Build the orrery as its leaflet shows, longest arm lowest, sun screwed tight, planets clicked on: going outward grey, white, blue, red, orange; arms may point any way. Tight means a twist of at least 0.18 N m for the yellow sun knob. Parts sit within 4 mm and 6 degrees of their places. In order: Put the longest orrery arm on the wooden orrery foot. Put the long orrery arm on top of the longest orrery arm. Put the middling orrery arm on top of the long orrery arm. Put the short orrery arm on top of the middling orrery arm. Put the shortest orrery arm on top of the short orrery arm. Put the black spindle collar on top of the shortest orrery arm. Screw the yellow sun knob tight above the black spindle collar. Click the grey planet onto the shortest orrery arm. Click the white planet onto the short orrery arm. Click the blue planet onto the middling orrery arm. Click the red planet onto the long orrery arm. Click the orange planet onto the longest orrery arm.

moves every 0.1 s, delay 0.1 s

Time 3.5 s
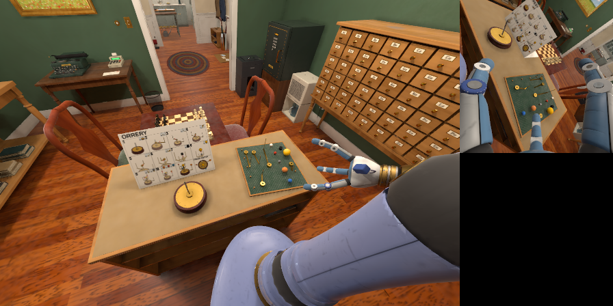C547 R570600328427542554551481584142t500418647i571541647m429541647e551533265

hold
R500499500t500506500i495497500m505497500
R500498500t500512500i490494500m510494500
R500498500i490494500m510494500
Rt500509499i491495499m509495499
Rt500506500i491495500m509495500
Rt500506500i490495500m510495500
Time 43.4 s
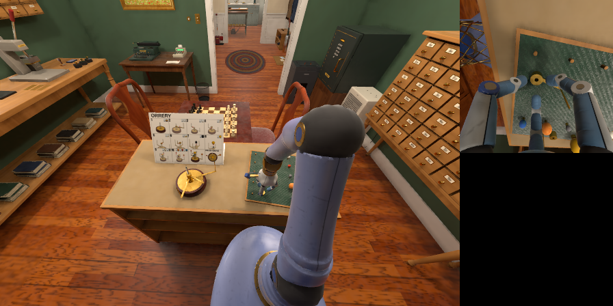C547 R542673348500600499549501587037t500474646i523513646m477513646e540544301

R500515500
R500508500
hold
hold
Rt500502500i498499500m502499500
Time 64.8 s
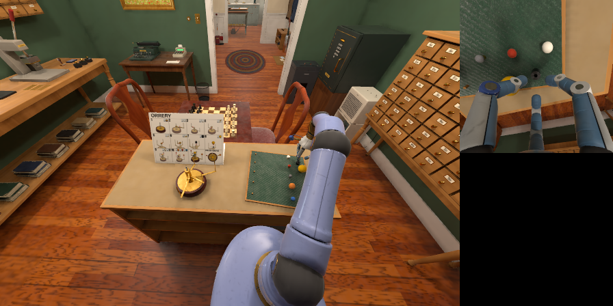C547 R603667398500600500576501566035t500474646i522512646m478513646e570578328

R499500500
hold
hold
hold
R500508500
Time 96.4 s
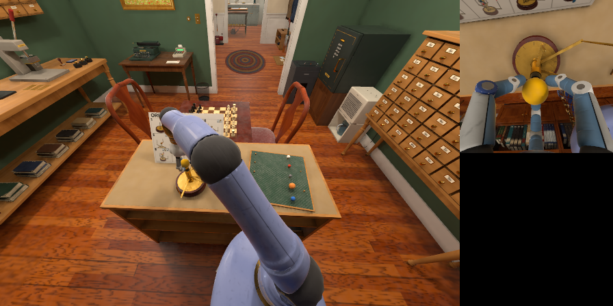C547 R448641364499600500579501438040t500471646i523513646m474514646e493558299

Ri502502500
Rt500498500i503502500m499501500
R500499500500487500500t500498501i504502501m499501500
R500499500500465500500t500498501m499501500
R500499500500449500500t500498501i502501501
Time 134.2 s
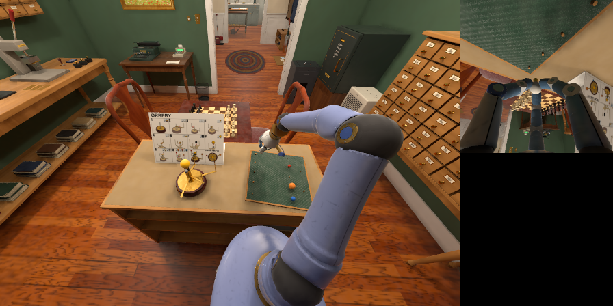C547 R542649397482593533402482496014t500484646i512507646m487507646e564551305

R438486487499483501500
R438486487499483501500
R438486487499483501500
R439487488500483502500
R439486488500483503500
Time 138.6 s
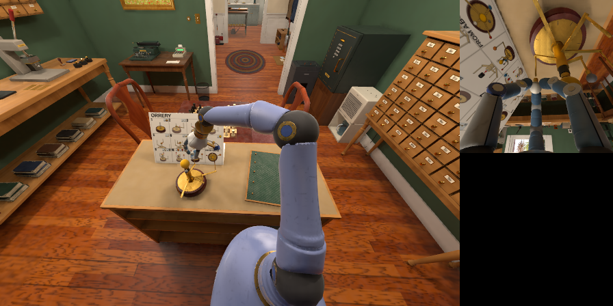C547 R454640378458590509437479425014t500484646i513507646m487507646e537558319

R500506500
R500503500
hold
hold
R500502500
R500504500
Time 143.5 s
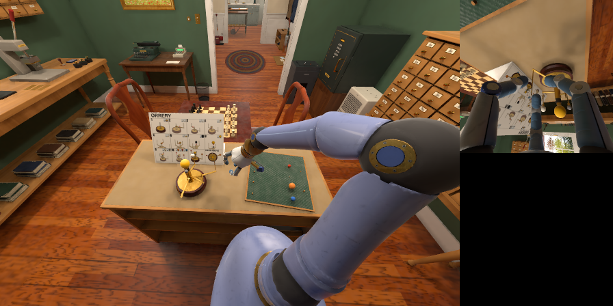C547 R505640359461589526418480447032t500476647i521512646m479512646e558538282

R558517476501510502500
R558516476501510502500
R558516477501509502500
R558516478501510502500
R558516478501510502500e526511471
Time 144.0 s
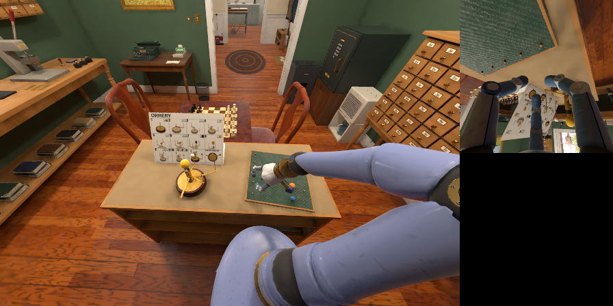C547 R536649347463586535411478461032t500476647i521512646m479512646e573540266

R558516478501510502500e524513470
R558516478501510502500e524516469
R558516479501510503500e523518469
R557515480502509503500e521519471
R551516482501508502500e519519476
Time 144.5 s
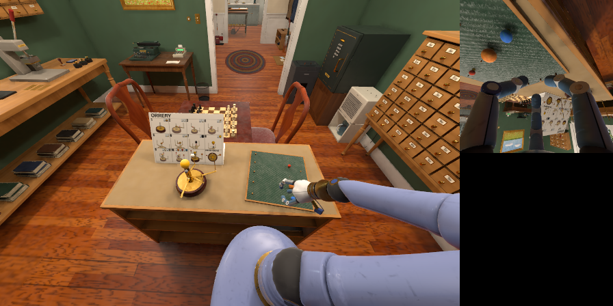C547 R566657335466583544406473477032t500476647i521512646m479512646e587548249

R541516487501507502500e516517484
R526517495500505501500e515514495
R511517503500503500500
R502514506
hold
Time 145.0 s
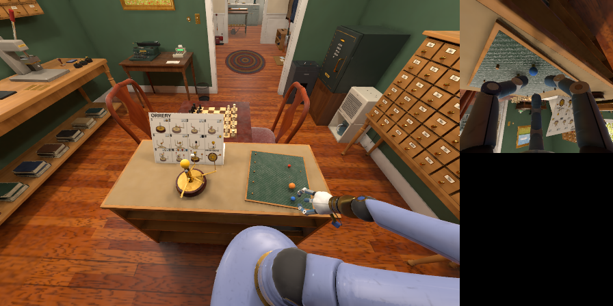C547 R583666330467580549406470486032t500476647i521512646m479512646e597558242

hold
R500500499
hold
hold
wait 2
R498506505
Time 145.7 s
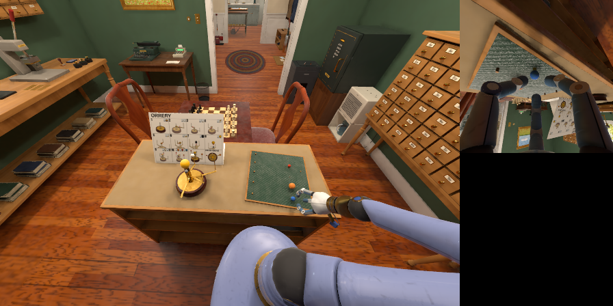C547 R583668331468581549405471486032t500476647i521512646m479512646e598558244

R496513510
R495518513
R494520513500501500500
R494517511
R495512508
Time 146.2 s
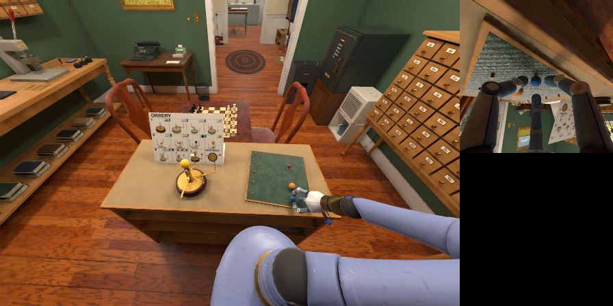C547 R581675336467581549406470486032t500476647i521512646m479512646e604563251

R497506504
hold
hold
Rt500503500i498499500m502499500
Rt500505500i496498500m504498500
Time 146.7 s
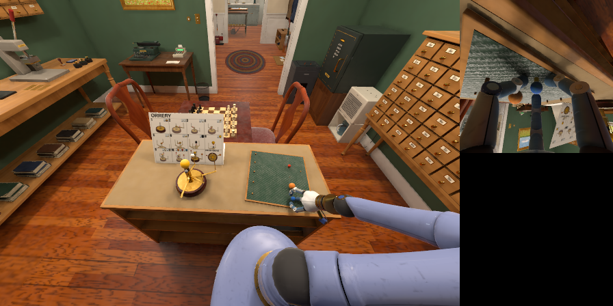C547 R580679338468581549405470487032t500476647i521512646m479512646e606565255

Rt500505500
Rt500505500i496498500m504498500
Rt500505500i496498500m504498500
Rt500505500i496498500m504498500
Rt500505500i496498500m504498500
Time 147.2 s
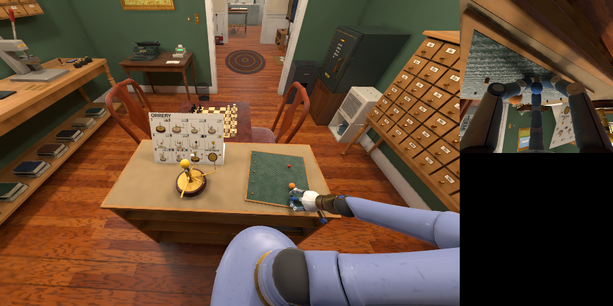C547 R580679338468581549405470487021t500483647i517509646m484509646e606565255

Rt500501500i499500500m501499500
Rt500507496i493496496m508495495
Rt500513493i485491491m516491490
R499499500t500517491i480488488m520488487
R499491500i481489488
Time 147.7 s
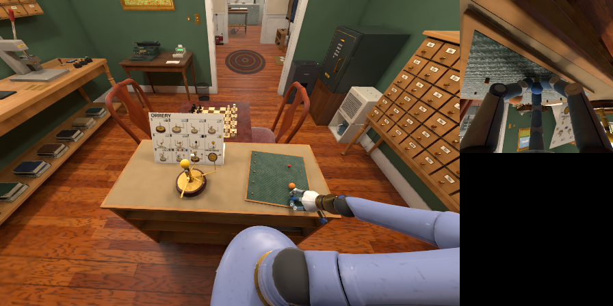C547 R580679338468581549405470487015t500486646i514508646m486508646e606565255

R498480500m518489489
R493466501499499500500t500513493i484491491m515491492
R486457502499498500500t500512494i486492492m513492493
R471459504499495500500t500513493i484491491m515491492
R457466506500493500500t500515492i482490489m517489490e470475503
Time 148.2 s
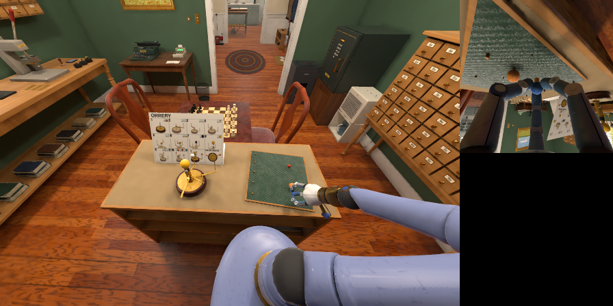C547 R576663338468582548405471486015t500486646i514508646m486508646e597555251

R446475508500491500500m518489489
R441482509499490500500
R440484509499490500500i482489489
R439484509500490501500
R439484508500490501500
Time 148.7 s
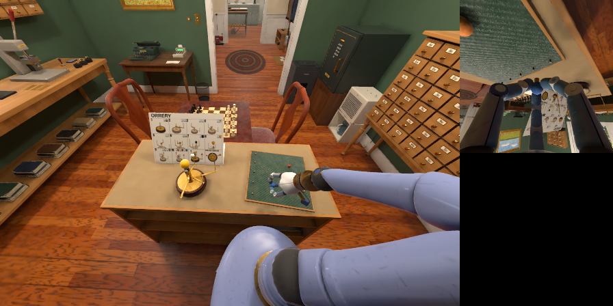C547 R547651343462583541408472471015t500486646i514508646m486508646e582544258

R439484509500490501500
R439484510500490501500
R439484510501490501500e477493522
R439483509501490502500e476494522
R438483509501490502500
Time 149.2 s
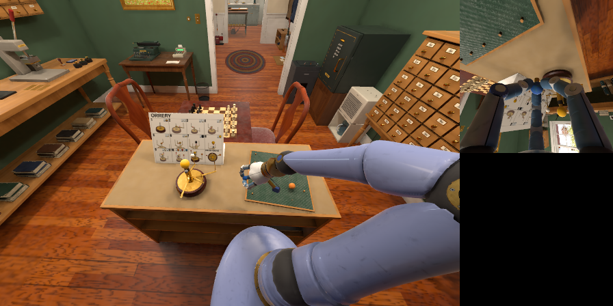C547 R517644347456583534414472458015t500486646i514508646m486508646e569539269

R439483510501490502500
R439483510501490502500
R439483510501490502500
R442484510501491502500
R451489508501493502500
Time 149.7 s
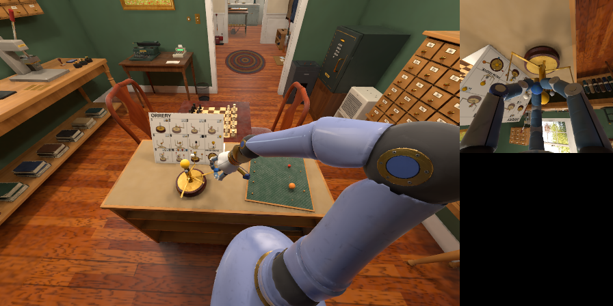C547 R482634352449582526424471441015t500486646i514508646m486508646e556537280

R463496506501494502500
R477507504
R489514502501498501500
R496510501
R499503500t500513493i484490490m515491491
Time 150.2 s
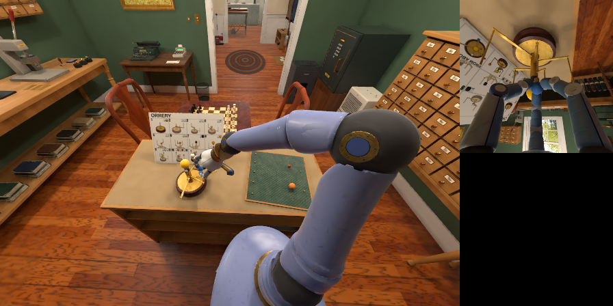C547 R468637354446581522429470436015t500486646i514508646m486508646e550540291

Rt500511495i487492493m512492494
hold
hold
hold
hold
R499502500498500498500
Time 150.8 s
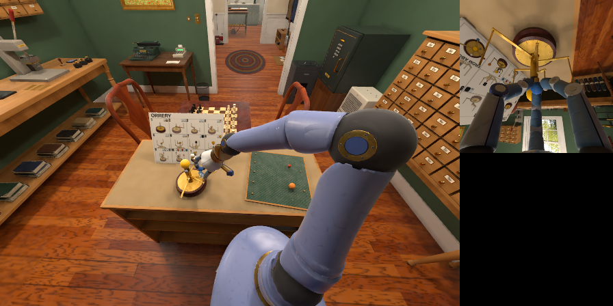C547 R468637354446581522429471436015t500486647i514508646m486508646e550540292

R498504501497500496500
R498507501
R499508500499500498500
R500508499
R500506500
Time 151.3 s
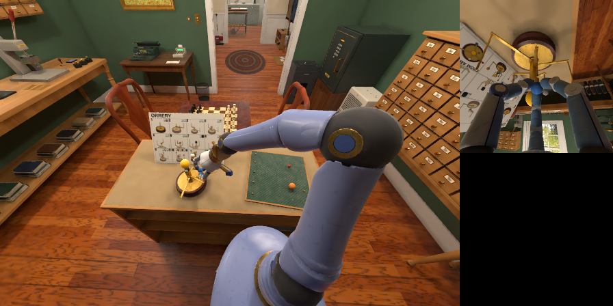C547 R467640354449584520428471436015t500486647i514508646m486508646e547540294

hold
hold
R500500500
hold
hold
R500502500
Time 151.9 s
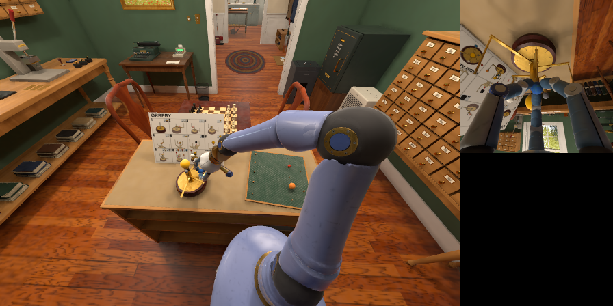C547 R467641354449584520428472436015t500486647i514508646m486508646e547541295

R500505500
hold
hold
Rt500512494i486490491m515491492
Rt500514492i484489489m517490490
Rt500516492i482488488m518489489
hold
Rt500515492
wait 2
R501501500501500503500
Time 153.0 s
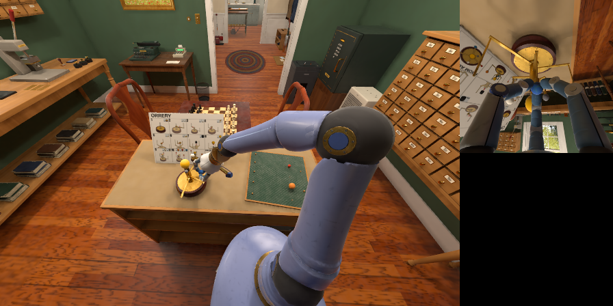C547 R467643354449584520428472436015t500486646i514508646m486509646e547541296

R501501500502500506500
R501500500502500505500
R501500500
hold
Rt500510495i488491493m513492493
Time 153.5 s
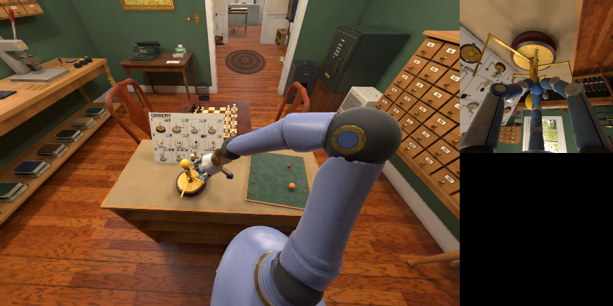C547 R468642354445581522430469436015t500486646i514508646m486509646e551542297

Rt500511494i487490492m514491492
Rt500512494i485489491m516490491
Rt500514493i483488489m518489489
Rt500515492i482488488m519488488
hold
hold
R500499500
hold
hold
Rt500510495i488491493m513492492
hold
R500499500
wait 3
Rt500505498i494496497m507496497
Rt500501500i499500500m501500500
Rt500499500i501500500m499500500
Rt500498500i501501500m499501500
Rt500498499i502501499m498501499
Rt500497499m498501499
Rt500496500i504502500m497502500
Rt500496500i502501500m498501500
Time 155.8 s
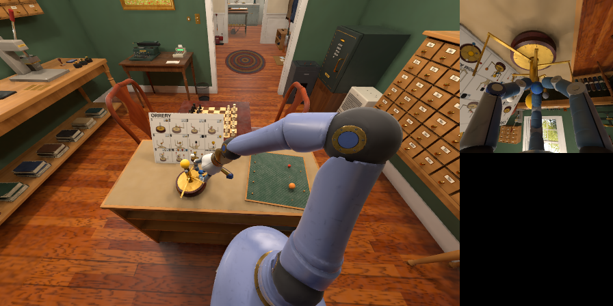C547 R468642354445580522430469436022t500482646i517510645m483510646e551542297

Ri502501501
Rt500498500m499500500
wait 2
R500494500
R500485500
R504474502499502499500
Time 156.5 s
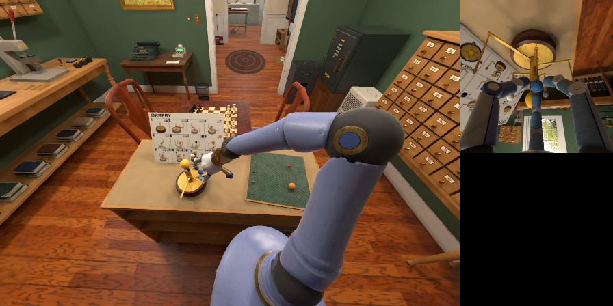C547 R468641354445580522430469436028t500478646i519511646m481511646e551542296

R509466504498504499500e493487470
R516471507497507498500e491488471
R524486511496511496500e491492480
R535501517495516495500
R543511520495521494500
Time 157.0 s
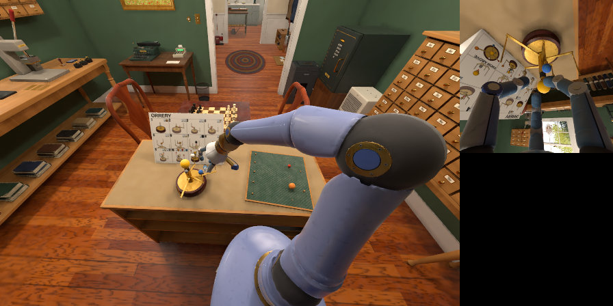C547 R474629357450583524422469445028t500478646i519511646m481511646e548537284

R550517523495524494500
R553519524496526494500
R555520524497527494500
R554520523498527494500
R555520521499527494500
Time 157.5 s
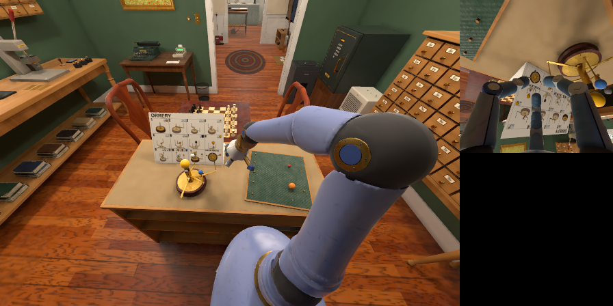C547 R503638370473590535404475489028t500478646i519511646m481511646e546537285

R557520518501528494500
R558520513503528495500
R558520509504528496500
R560521506505528497500
R560521502507527497500
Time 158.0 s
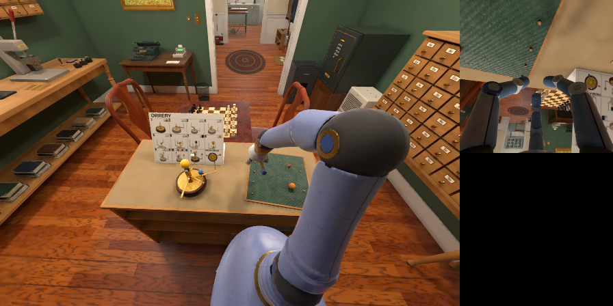C547 R534649378499590544408481536028t500478646i519511646m481511646e544538289

R561522500508527497500
R560522499509527498500
R558520499510525499500
R556518500511523498500
R550516502511520498500
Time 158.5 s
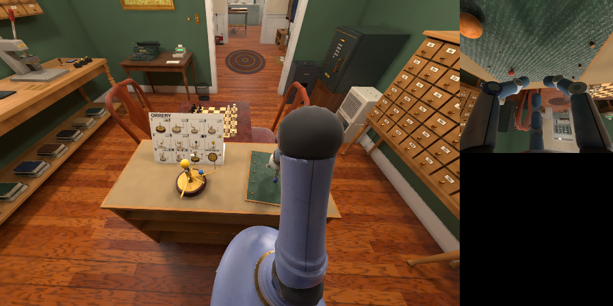C547 R566660378522583552433475570028t500478646i519511646m481511646e532543299

R541515503509516498500e481525531
R530516505506511499500
R520517508504506499500
R511514509
hold
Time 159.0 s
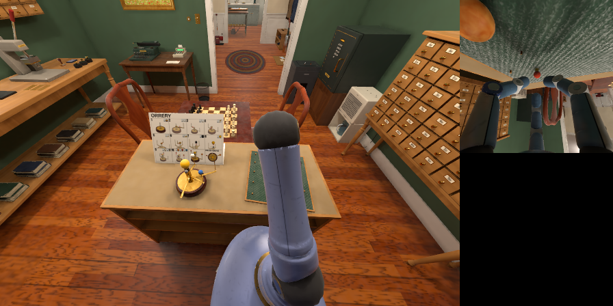C547 R582669381535576555448467579028t500478646i519511646m481511646e524554314

hold
hold
hold
R500501500
hold
R500500500
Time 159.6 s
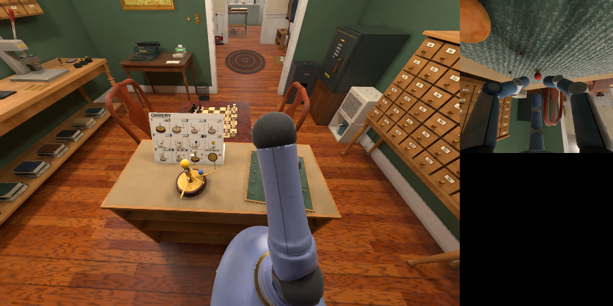C547 R583670382535576555448467578028t500478646i519511646m481511646e524556316

hold
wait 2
R502504506
R505509513
R508514516500500499500
R508516516
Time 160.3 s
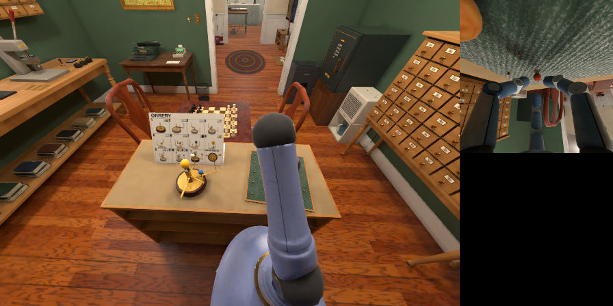C547 R584671385535576555448467578028t500478646i519511646m481511646e525558318

R507514513
R505510509
R502505504
R501502501
hold
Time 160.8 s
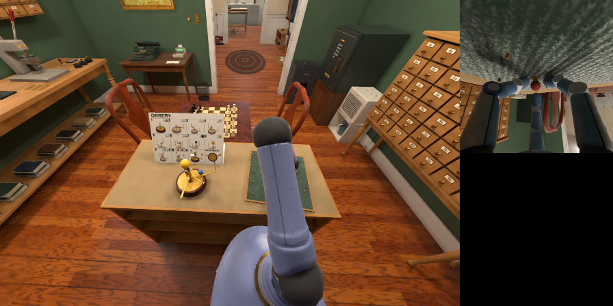C547 R587678390535575555447467578028t500478646i519511646m481511646e526565325

hold
Rt500502500i498499500m502499500
Rt500504500i496498500m504498500
Ri496498500
Rt500504500i496498500m504498500
Rt500504500i496498500m504498500
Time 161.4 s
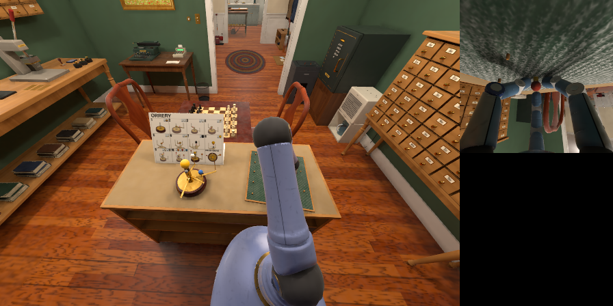C547 R587678390535575555447467578021t500482646i516509647m484509646e527565325

Rt500504500i496498500m504498500
Rt500504500i496498500m504498500
Rt500499500i500499500m504497500
Rt500501500i498498499m501499500
Rt500507496i491494494m508495495
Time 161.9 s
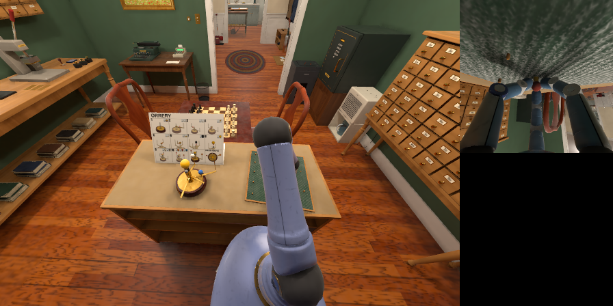C547 R587678390535575555447467578015t500484647i514508647m488507647e527565325

Rt500514493i484490490m514492490
Rt500512494i485491491m514493491
R500498500m512493493
R500490500i486492492
R499479499
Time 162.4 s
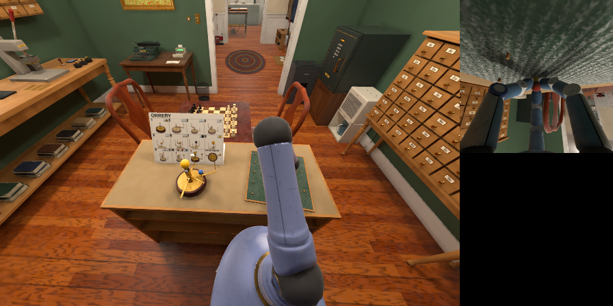C547 R587677390535575555447467578012t500485646i512507646m490506646e527565325

R494465497499498500500
R486457495499497500500
R473460490498494501500t500512494i486491492m513492492
R459469485497492501500t500514493i484489490m515491490
R449477482497489501500t500515492i482488489m517490489
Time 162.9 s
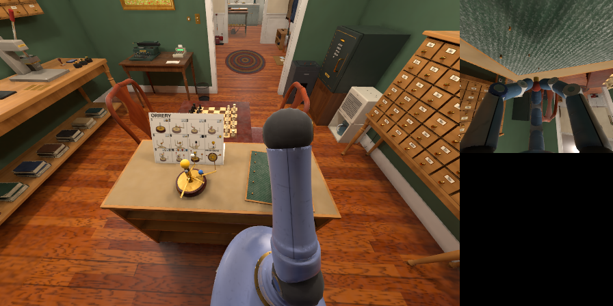C547 R579659387532576556443468576011t500485646i512507646m489506646e528551311

R442484480497488501500t500516492i481488488
R441488478497488501500
R440488477497488501500i482488488
R440488477497487501500
R440488478497487501500
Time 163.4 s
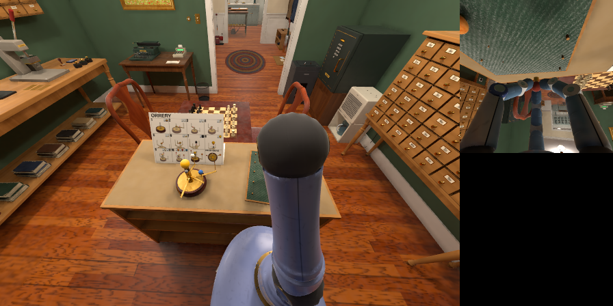C547 R549651377519579558429471564011t500486646i512507646m490506645e522541291

R440489478498487501500
R440489477498487501500
R441488477499487501500
R441488477499487501500
R440488478499487501500
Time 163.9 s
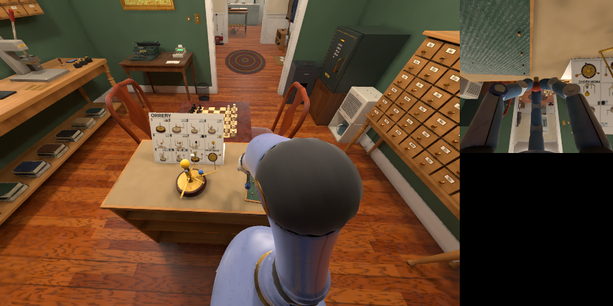C547 R518645365505581559416471546011t500486646i512507646m490506645e519536272

R441488478500487501500
R442488478501487501500
R441488478501487501500
R441488479501487501500
R442487479502487502500
